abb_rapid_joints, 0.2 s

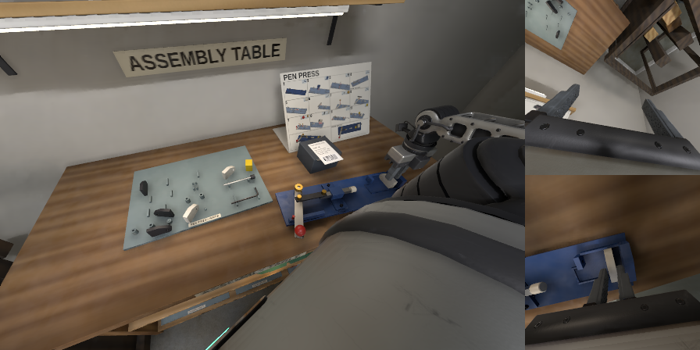R joints 98 124 -113 95 -100 74 -1, 135 -634 908, -2 -6 -100, -42 -90 6, 17. L joints -11 133 59 81 113 -109 -146, 380 342 1440, 44 16 -88, -19 98 8, 110. Torso joints 472. Base. Head -39 48. Camera 102 -49 1343, 52 -42 -74, -62 -78 0
T_ROB_R: MoveAbsJ [98.2,124.1,-113.0,95.5,-100.1,74.0,-0.6], vmax, fine, tool0;
T_ROB_R: g_MoveTo 16.7;
T_ROB_L: MoveAbsJ [-11.4,133.4,59.2,80.6,113.1,-109.3,-146.1], vmax, fine, tool0;
T_ROB_L: g_MoveTo 110.0;
Set_torso [471.7];
Set_base [0.0,0.0,0.0];
Set_head [-38.6,47.9];

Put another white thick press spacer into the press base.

T_ROB_R: MoveAbsJ [96.1,125.4,-108.3,100.2,-99.7,77.5,3.5], vmax, fine, tool0;
T_ROB_R: g_MoveTo 37.7;
T_ROB_L: MoveAbsJ [-11.4,133.4,59.1,80.5,113.1,-109.3,-146.1], vmax, fine, tool0;
Set_head [-38.5,48.0];
